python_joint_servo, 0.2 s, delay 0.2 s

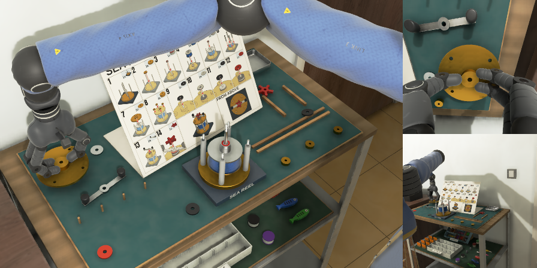R joints 103 -15 -123 52 -67 31 78, 900 249 48, 1 0 -100, 15 99 0, 25, tips 0 -27 158, 15 21 160, -15 21 160. Torso joints 674. Base. Camera 54 594 1039, 49 -49 -72, -70 -72 1
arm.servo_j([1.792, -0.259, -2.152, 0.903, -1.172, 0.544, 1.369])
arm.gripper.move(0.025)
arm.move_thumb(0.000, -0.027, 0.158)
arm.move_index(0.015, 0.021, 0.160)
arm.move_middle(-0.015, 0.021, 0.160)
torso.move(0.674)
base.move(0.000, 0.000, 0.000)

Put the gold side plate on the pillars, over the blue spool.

arm.servo_j([1.923, -0.169, -2.070, 1.108, -1.212, 0.547, 1.447])
arm.gripper.move(0.010)
arm.move_thumb(0.000, -0.016, 0.153)
arm.move_index(0.015, 0.011, 0.156)
arm.move_middle(-0.015, 0.009, 0.155)
